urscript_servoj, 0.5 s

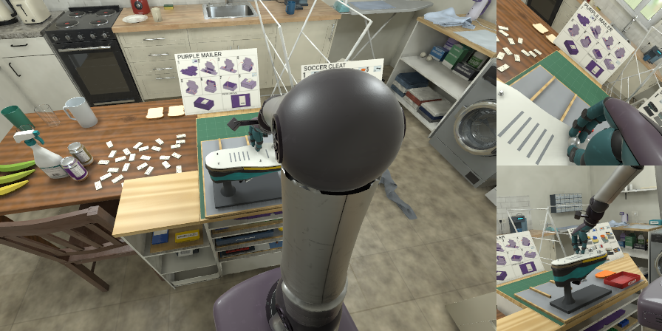R joints -13 12 -28 113 26 22 -28, 523 -68 228, -1 0 -100, 100 -9 -1, 9, tips 16 33 124, 25 57 125, 6 58 125, -10 42 57, -22 41 51. Torso joints 751. Base. Camera 16 130 753, 62 -21 -76, -31 -95 0
servoj([-0.2272, 0.2061, -0.4831, 1.9691, 0.4533, 0.3868, -0.4950])
rq_move(230)
set_thumb([0.016, 0.033, 0.124])
set_index([0.025, 0.057, 0.125])
set_middle([0.006, 0.058, 0.125])
set_ring([-0.010, 0.042, 0.057])
set_little([-0.022, 0.041, 0.051])
set_torso([0.751])
set_base([0.000, 0.000, 0.0000])

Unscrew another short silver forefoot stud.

servoj([0.2593, 0.3690, -0.1636, 1.7348, 0.8345, 0.9734, -1.6789])
rq_move(255)
set_thumb([0.014, 0.047, 0.119])
set_index([0.023, 0.050, 0.122])
set_middle([0.006, 0.051, 0.122])
set_ring([-0.010, 0.043, 0.056])
set_little([-0.021, 0.041, 0.052])
